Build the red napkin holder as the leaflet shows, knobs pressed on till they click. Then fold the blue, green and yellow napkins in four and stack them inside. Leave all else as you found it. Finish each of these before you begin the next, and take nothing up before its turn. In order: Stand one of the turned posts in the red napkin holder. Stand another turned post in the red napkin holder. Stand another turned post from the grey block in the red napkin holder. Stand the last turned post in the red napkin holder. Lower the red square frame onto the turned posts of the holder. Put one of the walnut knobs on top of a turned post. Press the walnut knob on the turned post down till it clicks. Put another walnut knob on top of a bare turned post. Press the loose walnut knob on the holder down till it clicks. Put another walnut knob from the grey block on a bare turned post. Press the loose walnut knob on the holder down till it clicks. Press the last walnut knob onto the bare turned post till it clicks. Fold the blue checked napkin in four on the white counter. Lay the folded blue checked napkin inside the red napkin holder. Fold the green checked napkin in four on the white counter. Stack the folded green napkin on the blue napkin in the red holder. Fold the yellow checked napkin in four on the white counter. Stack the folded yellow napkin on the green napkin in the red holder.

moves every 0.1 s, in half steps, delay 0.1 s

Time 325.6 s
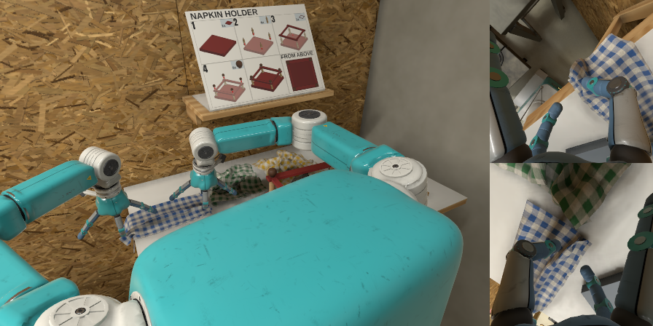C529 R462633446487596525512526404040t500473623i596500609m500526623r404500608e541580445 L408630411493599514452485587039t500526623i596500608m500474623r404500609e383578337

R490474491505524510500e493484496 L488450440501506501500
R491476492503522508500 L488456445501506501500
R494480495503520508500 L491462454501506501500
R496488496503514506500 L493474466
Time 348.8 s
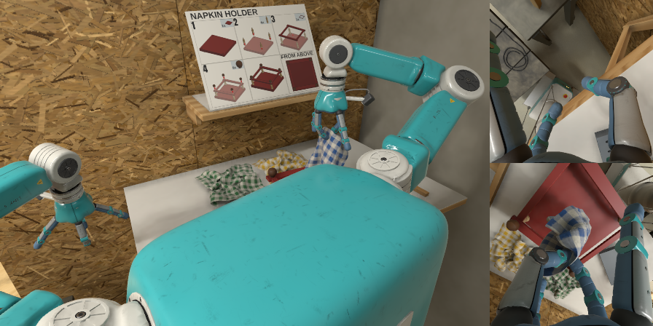C529 R552582439500600500407500463000t500491621i582500620m500504621r440500623e619553427 L399618392491598515451483585039t500526623i596500608m500474623r404500609e377571316

R503500500
R504504501501500499500
R509510502501500496500
R510514504501500496500
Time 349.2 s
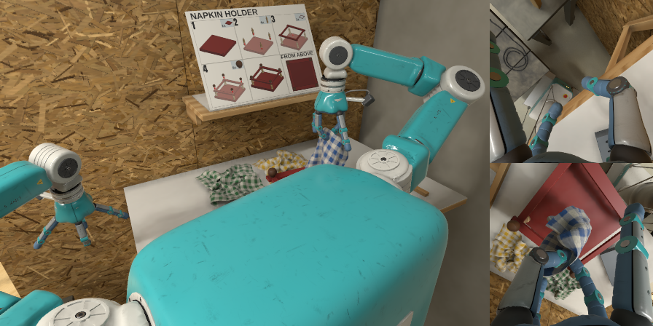C529 R553584439502600500407502463000t500491621i582500620m500504621r440500623e620553427 L399618392491598515451483585039t500526623i596500608m500474623r404500609e377571316

R513518504503500494500
R514522505504500493500
R516524506504500493500
R516524506504500493500
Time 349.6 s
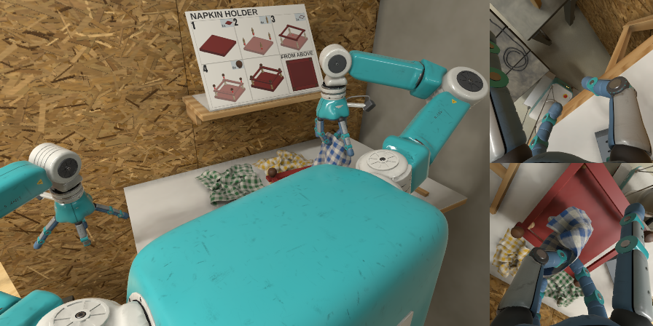C529 R556588440506600502407506463000t500491621i582500619m500504621r440500623e621553426 L399618392491598515451483585039t500526623i596500608m500474623r404500609e377571316

R514522505504500493500
R514522505504500493500
R516522506504500493500
R516522506505500491500
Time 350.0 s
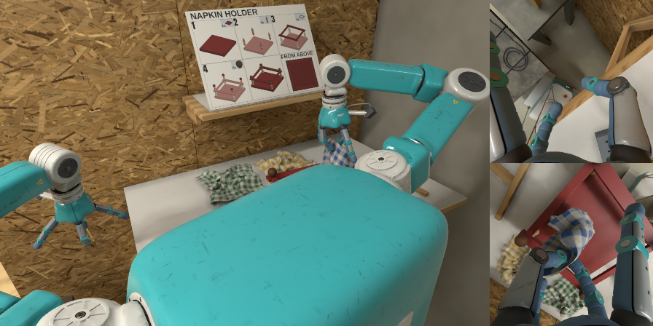C529 R559594442512599506408513464000t500491621i582500619m500504621r440500623e623554424 L399618392492598515451483585039t500526623i596500608m500474623r404500609e377571316

R517522505507500487500
R517520505507500487500
R514520505507500487500
R513520504508500486500
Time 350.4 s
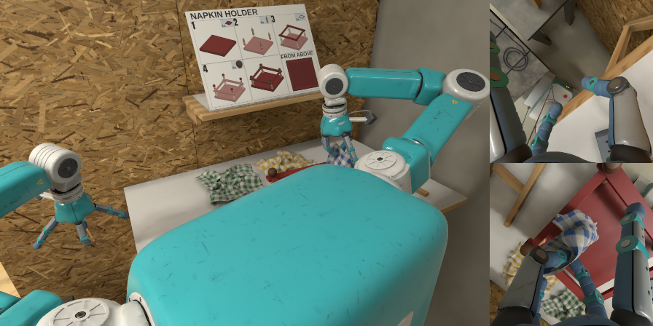C529 R563599444520597510409522465000t500491621i582500619m500504621r440500623e622554424 L399618392492598515451483585039t500526623i596500608m500474623r404500609e377571316

R507520501507500487500
R499520499507500487500
R491520495507500487500
R484520491505500488500i501500499
